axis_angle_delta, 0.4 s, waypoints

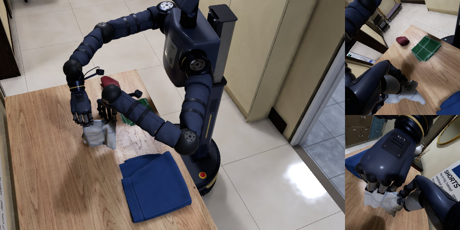R 534 230 994, -5 13 -99, 1 99 13, 0, tips 15 36 125, 22 50 126, 5 52 127, -12 47 121, -28 49 109. L 440 229 994, 6 13 -99, 0 99 13, 0, tips 19 -40 125, 21 -53 126, 5 -47 125, -12 -47 122, -28 -49 109. Base. Camera 552 1165 2046, -25 -62 -74, -95 31 6

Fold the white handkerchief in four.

right position: 0.0 0.3 0.0; rotation: 0.99 0.11 0.12 0.3; thumb: 0.4 3.4 -1.6; index: -0.4 -2.0 -0.9; middle: 0.0 -1.3 -0.7; ring: 0.0 0.0 0.0; little: 0.0 0.1 0.0
left position: 0.0 0.3 0.0; rotation: 1.00 0.08 0.04 0.5; thumb: 0.1 -3.5 -1.8; index: -0.3 2.1 -0.9; middle: 0.0 1.0 -0.5; ring: 0.0 -0.1 0.0; little: 0.0 0.0 0.0
base: 0.0 0.0 0.0
